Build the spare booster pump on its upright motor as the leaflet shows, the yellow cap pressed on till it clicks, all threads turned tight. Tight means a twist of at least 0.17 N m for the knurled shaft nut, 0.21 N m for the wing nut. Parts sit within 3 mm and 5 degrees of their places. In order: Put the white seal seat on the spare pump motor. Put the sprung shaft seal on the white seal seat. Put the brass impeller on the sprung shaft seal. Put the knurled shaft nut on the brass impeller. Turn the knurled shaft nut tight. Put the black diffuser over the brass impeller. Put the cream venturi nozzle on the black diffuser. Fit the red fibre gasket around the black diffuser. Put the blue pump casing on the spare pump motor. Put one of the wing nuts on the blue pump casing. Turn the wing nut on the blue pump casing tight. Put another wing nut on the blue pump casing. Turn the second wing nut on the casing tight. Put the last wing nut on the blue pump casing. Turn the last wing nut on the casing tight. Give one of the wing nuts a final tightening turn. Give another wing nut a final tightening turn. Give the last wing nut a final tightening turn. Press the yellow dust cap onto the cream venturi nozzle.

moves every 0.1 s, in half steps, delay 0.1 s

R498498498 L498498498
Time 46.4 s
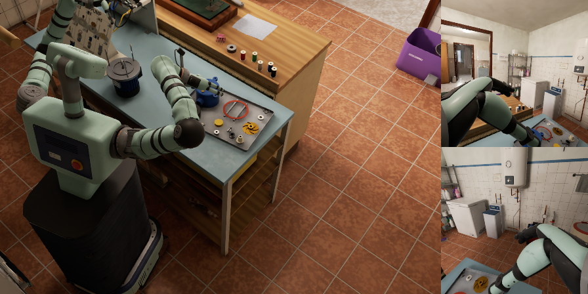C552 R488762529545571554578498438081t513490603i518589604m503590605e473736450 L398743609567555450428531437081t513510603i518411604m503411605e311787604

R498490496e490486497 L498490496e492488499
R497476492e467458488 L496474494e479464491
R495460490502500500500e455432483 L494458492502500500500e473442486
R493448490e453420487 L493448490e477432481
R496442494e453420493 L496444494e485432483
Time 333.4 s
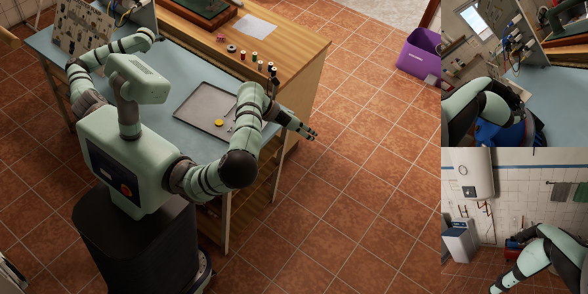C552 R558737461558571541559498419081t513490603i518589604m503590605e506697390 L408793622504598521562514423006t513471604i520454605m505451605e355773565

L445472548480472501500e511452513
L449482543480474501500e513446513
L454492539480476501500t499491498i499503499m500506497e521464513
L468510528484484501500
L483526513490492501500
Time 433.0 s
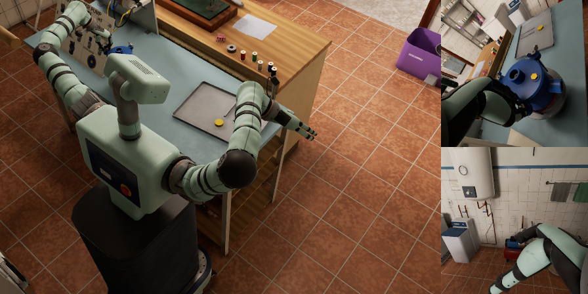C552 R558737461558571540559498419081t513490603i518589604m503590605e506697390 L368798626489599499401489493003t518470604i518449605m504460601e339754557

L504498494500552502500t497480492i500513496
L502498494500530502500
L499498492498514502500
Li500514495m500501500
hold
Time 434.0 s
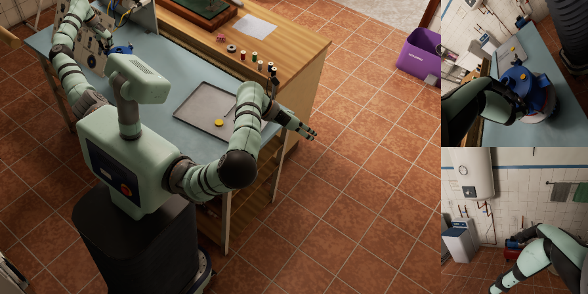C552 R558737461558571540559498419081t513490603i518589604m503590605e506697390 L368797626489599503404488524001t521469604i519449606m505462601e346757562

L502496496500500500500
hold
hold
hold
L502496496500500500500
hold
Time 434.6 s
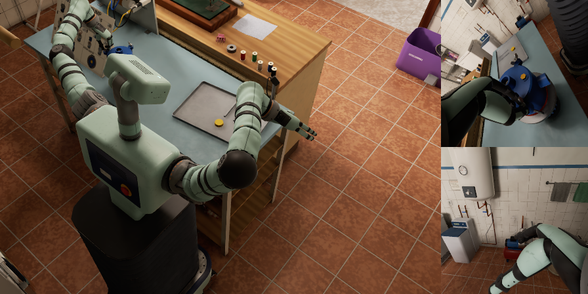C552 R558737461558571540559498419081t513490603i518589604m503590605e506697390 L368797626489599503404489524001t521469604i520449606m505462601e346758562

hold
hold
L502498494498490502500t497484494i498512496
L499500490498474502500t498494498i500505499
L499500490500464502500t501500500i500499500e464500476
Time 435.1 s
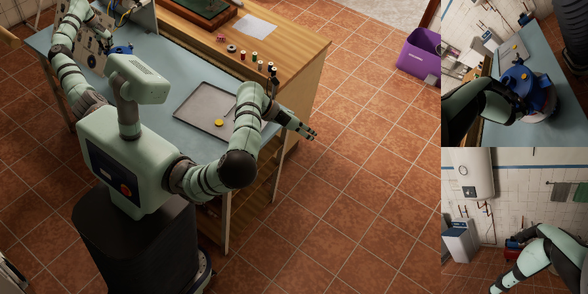C552 R558737461558571540559498419081t513490603i518589604m503590605e506697390 L368798626488599502402488514002t519470604i519449606m505462601e343757560

L499500492500458500500t502501500i500498500m500498500e464494476
L498500494500458500500t502500499i500497500m500497500
L498498494500464500500t501500499i500496500m500497500
L500488494500478500500t500504499i501493500m501492501
L499476492t496508501i501490500m501482504
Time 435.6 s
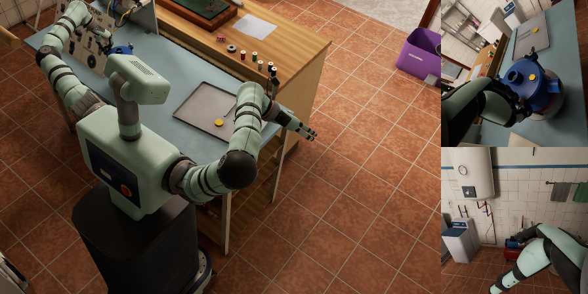C552 R558737461558571540559498419081t513490603i518589604m503590605e506697390 L368797625488599498402488482009t521473604i519445606m505458601e336753554

L499466492t494507501i501495500m501482504
L500466494t494504501i500499500m500489503
L500478494m500497501
Lt498501500
L500496498
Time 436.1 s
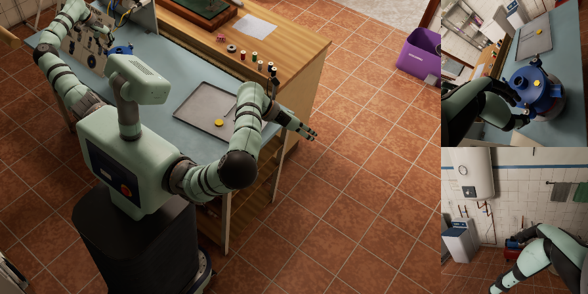C552 R558737460558571540559498419081t513490603i518589604m503590605e506697390 L368791624488599498403488481026t514480605i520441606m506441605e336750553

Lt499500500
L500492498
L504470496504500500500
L514448493508498499500t499502500i500498500m499498500
L543448489518496499500t499508500i500493500m499492500
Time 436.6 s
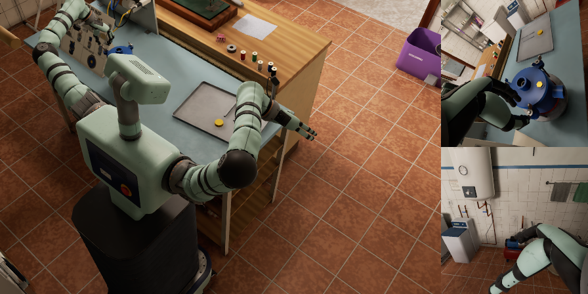C552 R558737461558571540559498419081t513490603i518589604m503590605e506697390 L369786625488599501403488480026t513480605i520441606m506441605e335747552

L573460485528494498500t500511500i500490500m500489500
L593482480530494494500
L601506478527494490500
L601520480523494488500
L599526480521494487500
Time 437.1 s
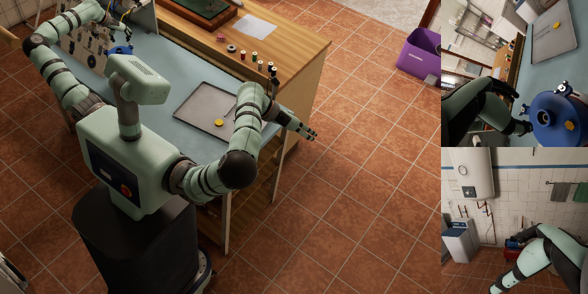C552 R558737460558571540559498419081t513490603i518589604m503590605e506697390 L394784621491597524404498473047t513491605i520431606m506431605e334735546

L597528480517494483500
L597530476513496483500
L596530472511496483500
L596532468507496484500
L596532464505498482500
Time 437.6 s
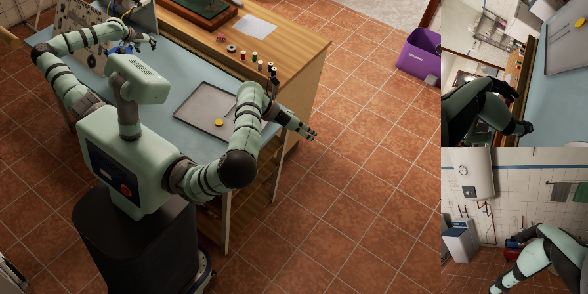C552 R558737461558571540559498419081t513490603i518589604m503590605e506697390 L420793615503594535406514468048t513491605i520431606m506430605e336752554

L594534460503498482500
L590536458499498484500
L588538458495496486500
L585538454493496488500
L583538451493496490500
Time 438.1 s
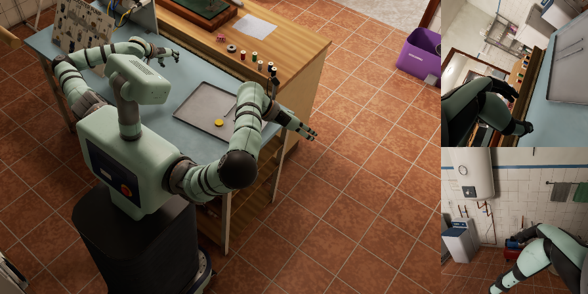C552 R558737461558571540559498419081t513490603i518589604m503590605e506697390 L446804605514593533410526464048t513491605i520431606m506430605e348773561

L581538451491496491500
L579540449490496493500
L575542447488496495500
L573542445486496497500
L571546443484496501500
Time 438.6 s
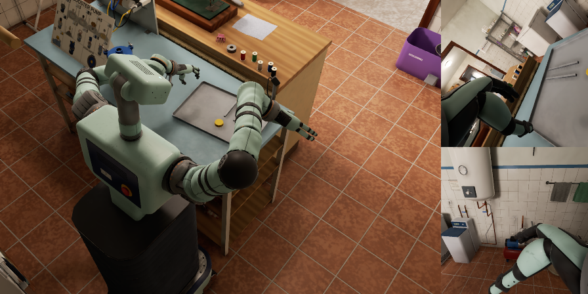C552 R558737460558571540559498419081t513490603i518589604m503590605e506697390 L468816591518596523413526458048t513491605i520431606m506430605e367790564

L570548441484496503500
L569548444484494507500
L567550444483494511500
L563552446483494513500
L557554448485494515500
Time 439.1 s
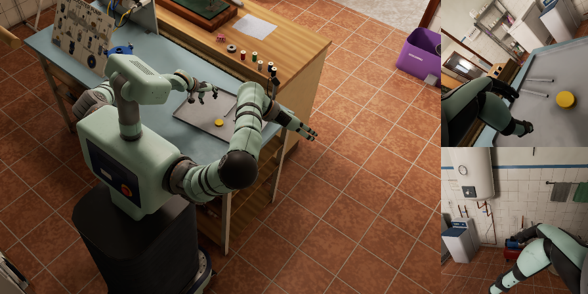C552 R558737460558571540559498419081t513490603i518589604m503590605e506697390 L487832575509599507414511449048t513491605i520431606m506430605e389801560

L542548461487494515500
L525540476491496513500
L509522489
L500504496
hold
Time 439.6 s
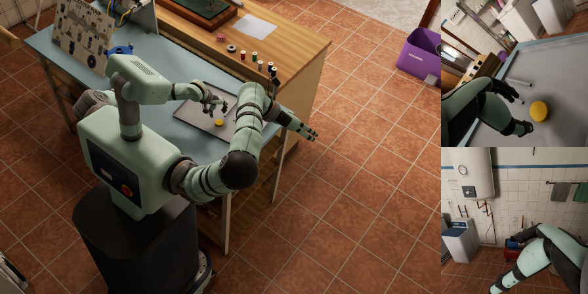C552 R559737460558571540559498419081t513490603i518589604m503590605e506697390 L494841569500600500415500447048t513491605i520431606m506430605e400803557

hold
hold
hold
L498496502
hold
hold
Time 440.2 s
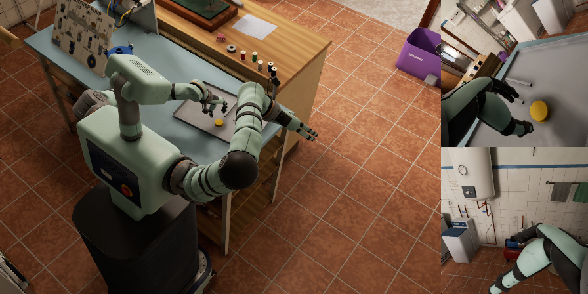C552 R558737460558571541559498419081t513490603i518589604m503590605e506697390 L494841569500600500415500447048t513491605i520431606m506430605e400803557

hold
L503512490
L509528481
L507534484
L503534488
L502530494
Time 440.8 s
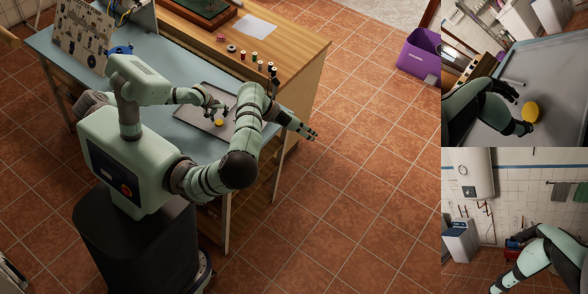C552 R558737460558571541559498419081t513490603i518589604m503590605e506697390 L495847566500600500415500447048t513491605i520431606m506430605e401807554

L500522496
L498512498
hold
hold
Lt500496500i500503500m500503500
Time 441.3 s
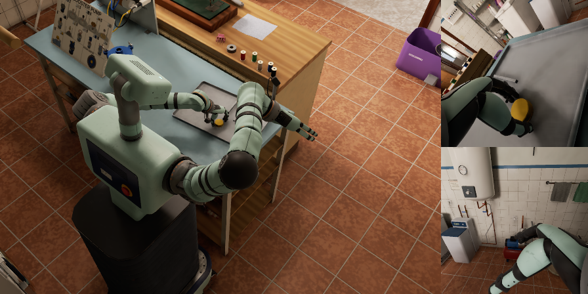C552 R558737460558571541559498419081t513490603i518589604m503590605e506697390 L496852566500600500415500447047t513491605i520431606m506430605e401808553

Lt500494500i500505500m500505500
hold
Lt500495500i500505500m500505500
Lt500495500i500506500m500505500
Lt500499500i500506500m500505500
Lt500497499i500501499m500501499
